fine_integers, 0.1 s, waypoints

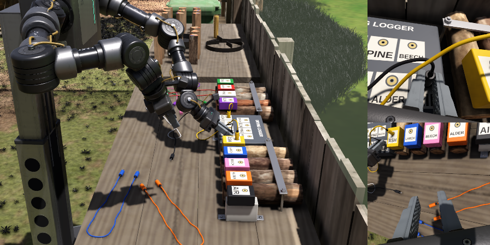R 475 -402 1143, 34 41 -85, 33 -89 -31, 27. L 659 -40 927, 81 -11 -57, -14 -99 0, 13. Base. Camera 590 -1634 1701, -6 91 -42, 100 7 0
47498,-40225,114347,-26752,-3674,-5696,2679,65871,-4007,92683,27219,-1833,14168,1254,0,0,0

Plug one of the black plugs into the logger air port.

47705,-40096,114360,-26844,-3678,-5842,2679,65875,-3840,92387,27300,-1949,13850,0,3,0,-2
